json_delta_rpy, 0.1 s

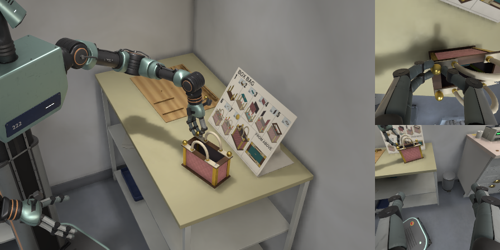R 411 -152 216, 50 71 -50, 82 -58 0, 126, tips 0 -75 146, 12 74 147, -12 74 147. L 466 506 138, 16 -3 -99, 94 -31 16, 12, tips 0 15 145, 12 -15 146, -12 -14 146. Base. Camera 1192 -638 1251, -44 65 -62, 82 57 1

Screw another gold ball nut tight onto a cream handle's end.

{"left": {"rotation": {"roll": 1.8, "pitch": -0.1, "yaw": -11.4}, "grip": 0.00}}
